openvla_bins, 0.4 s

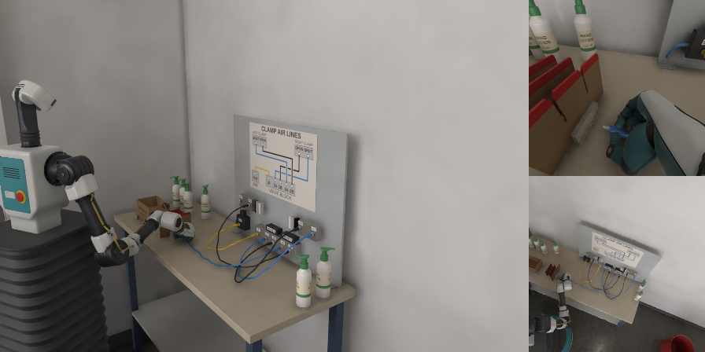R -396 295 2028, -37 66 66, 79 -15 59, 0, tips 18 34 106, 19 55 108, 7 44 65, -9 40 58, -21 40 53. Base. Camera 809, 0 -97 -26

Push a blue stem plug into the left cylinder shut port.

127 109 124 161 122 152 0 127 124 130 126 132 130 128 129 128 127 129 127 128 128 128 128 128 128
